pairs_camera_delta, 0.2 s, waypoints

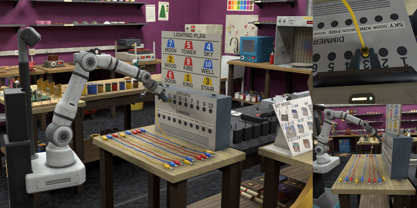R 53 -27 2433, 57 59 56, -59 -17 79, 21. Base. Camera 1587, 0 -98 -22

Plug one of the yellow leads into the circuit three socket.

position x=-2 y=+0 z=-2 rotation rx=-0.1 ry=+0.3 rz=+0.3 grip=+13 | base forward=+0 left=+0 turn_left=+0.0
